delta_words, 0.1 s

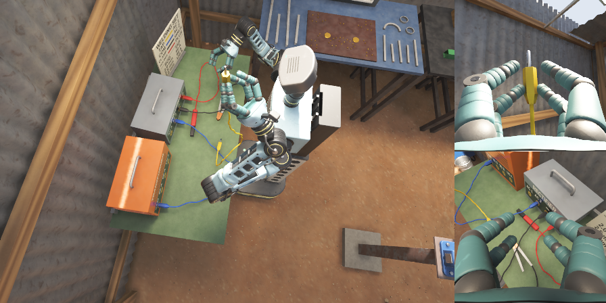R 1 1047 763, -59 60 -54, -67 0 74, 40, tips 19 -28 131, 19 28 131, -19 28 131, -19 -28 131. L 38 559 362, -61 -61 50, 63 0 78, 27, tips 19 21 131, 19 -21 131, -19 -14 129, -19 17 131. Base. Camera 2204, 5 95 31, 100 -5 0

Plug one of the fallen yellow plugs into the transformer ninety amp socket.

R right 0 tipaway 0 open 1t500500500i500500500m500500500r500500500 L left 10 down 23 near 40 tipnear 2 ccw 2 tipright 2i500500500m500522489r500477489 B500500500
